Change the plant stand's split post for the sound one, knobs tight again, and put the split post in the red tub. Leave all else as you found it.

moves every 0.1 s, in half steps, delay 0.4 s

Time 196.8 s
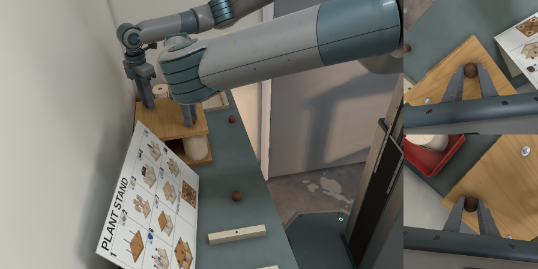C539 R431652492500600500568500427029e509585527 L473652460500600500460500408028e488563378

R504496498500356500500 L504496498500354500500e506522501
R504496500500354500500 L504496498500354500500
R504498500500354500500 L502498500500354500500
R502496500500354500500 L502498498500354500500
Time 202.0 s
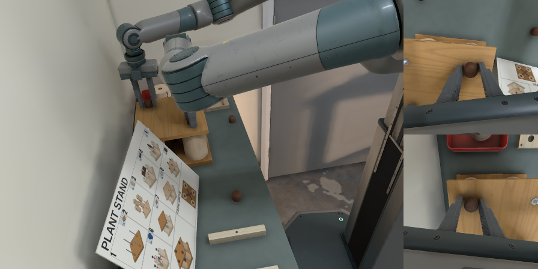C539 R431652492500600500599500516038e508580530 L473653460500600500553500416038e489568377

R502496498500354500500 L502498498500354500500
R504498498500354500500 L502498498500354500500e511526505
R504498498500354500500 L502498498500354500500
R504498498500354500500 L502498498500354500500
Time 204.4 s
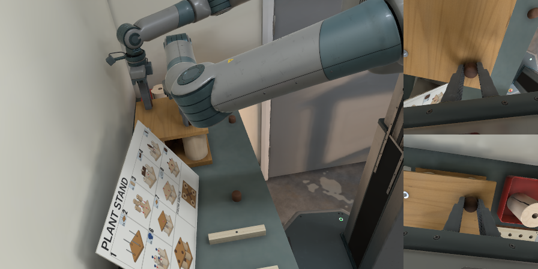C539 R431652492500600500511500599028e507575532 L473653460500600500596500529029e492575377

R502496498500646500500e500518486 L502498498500646500500
R502496498500646500500 L502498496500646500500
R502496498500646500500 L502498498500646500500
R502496498500646500500 L502498498500646500500e495476509
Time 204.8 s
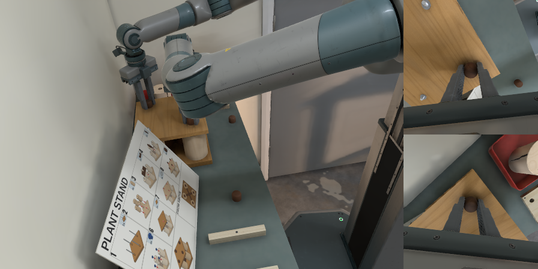C539 R431652492500600501580500560028e508578530 L473653460500600500587500451029e490569378

R502496498500646500500 L502498498500646500500
R502496498500640500500e502518484 L502498498500638500500
R502496498500602500500 L502498498500602500500
hold
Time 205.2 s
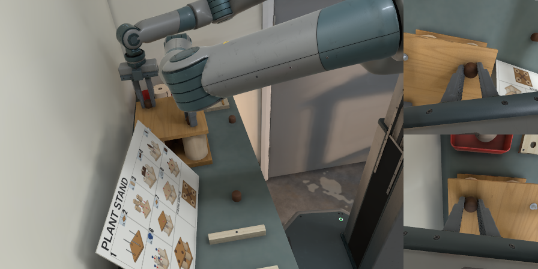C539 R431652492501600500599500484028e508582529 L473653460500600500524500403029e489566378

hold
R502496498500506500500
hold
hold
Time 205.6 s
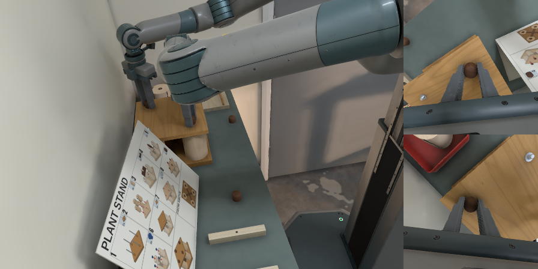C539 R431652492501600500570500429028e509584527 L473653460500600500463500407029e488563378

hold
R502496498500454500510 L502498498500456500510
R502496498500408500500 L502498498500410500509
R502496498500370500500 L502498498500372500500
R504498498500358500500e491474505 L504498498500358500500e506520499
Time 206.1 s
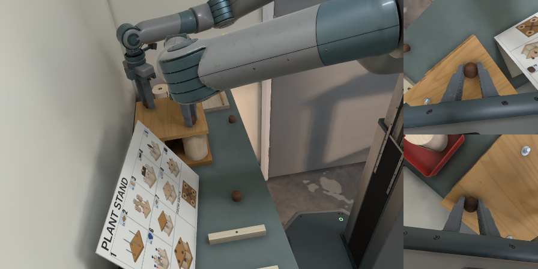C539 R431652492501600500568500427028e509585527 L473653460500600500460500408029e488563379

R504498498500356500500 L502498498500356500500
R504498500500356500500 L504498498500354500500
R504498500500354500500 L504498498500354500500e506522501
R502496500500354500500 L502498498500354500500
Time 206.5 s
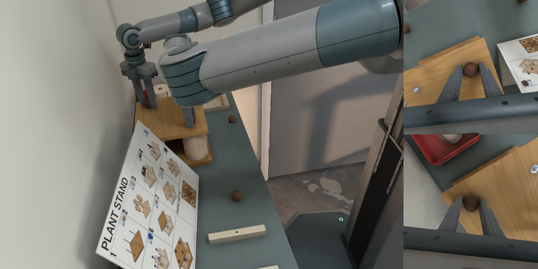C539 R431652492501600500594500466038e508582528 L473653460500600500506500400038e489566378

R504498498500354500500e490476503 L502498498500354500500
R502496498500354500500 L502498498500354500500
R502496498500354500500 L502498498500354500500
R504498498500354500500 L502498498500354500500
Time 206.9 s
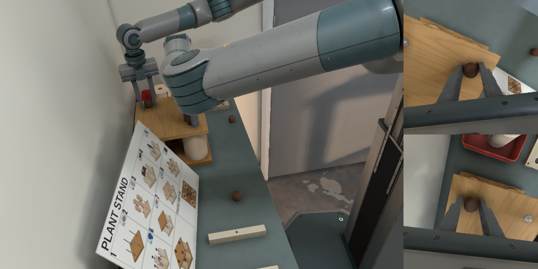C539 R431652492500600500590500545038e508579530 L473653460500600500576500436038e490569377

R502498498500354500500 L504498498500354500500e510528503
R502496498500354500500 L502498498500354500500
R502496498500354500500e490480497 L504498498500354500500
R502496500500354500500 L502498498500354500500
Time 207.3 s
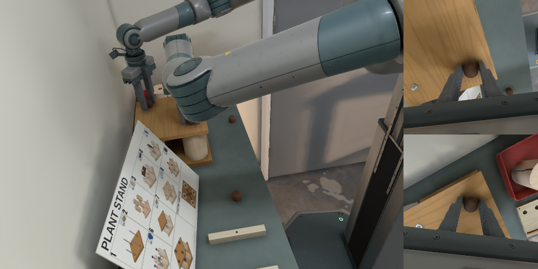C539 R431652492500600500529500596038e507575532 L472653460500600500599500511038e491574377

R504496498500354500500 L502498498500354500500
R504498498500354500500 L502498498500354500500
R504498498500354500500 L504498498500354500500e517534510
R502498498500370500462 L504498498500370500462
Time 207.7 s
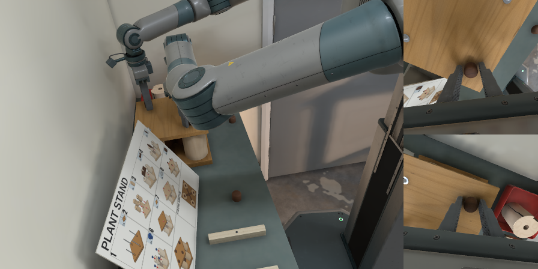C539 R431652492500600500451500587038e506572532 L472653460500600500560500580038e493579377

R502496498500444500500e495490495 L504498498500444502500
R502496498500532500500 L502498498500532500500
R502498498500602502500 L504498498500602500500
R502498498500634502500 L504498498500636500500
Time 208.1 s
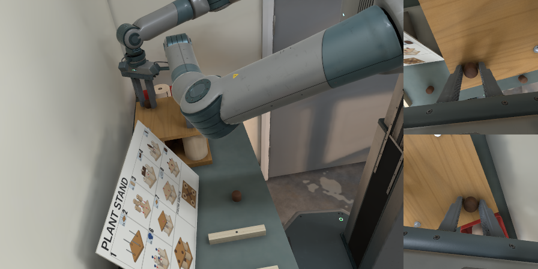C539 R431652492500600500403500524038e505570533 L472653460500600500483500599035e496585377

R502498498500644500500 L504498498500644500500e482460500
R502498498500646500500 L504498498500646500500
R502498498502646500500e499512488 L504498498500646500500
R502498498502646500500 L504498498500646500500
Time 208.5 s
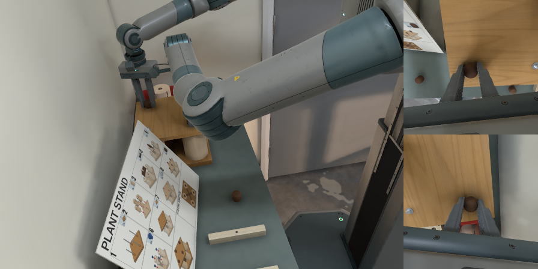C539 R431652492500600500407500536029e506571533 L472653460500600500496500600029e495583377

R502498498502648500500 L504498498500646500500
R502498498500648500500 L502498498500646500500e488466503
R502498498500648500500 L502498498500646500500
R502498498500646500500 L502498498500648500500
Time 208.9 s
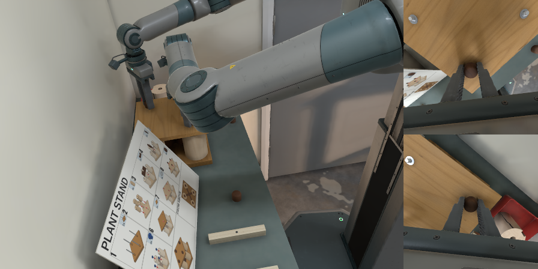C539 R431652492500600500461500592029e506573532 L472653460500600500570500572029e492577377

R504498498500646500500e500518486 L502498496500648500500
R504498498500648500500 L502498498500648500500
R504498498500648500500 L502498498502648500500
R502498498500650500500 L502498498502650500500e493474507
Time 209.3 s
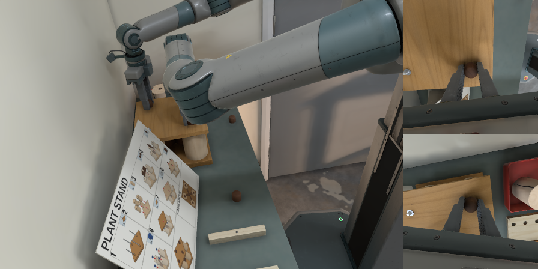C539 R431652492500600500540500592028e507577531 L473653460500600500600500500029e491572377

R502498498500650500500 L502498498502652500500
R502498498500650500500e500518484 L502498498500650500500
R502498498500650500500 L504498498500648500500
R502498500500644500500 L504498498500642500500
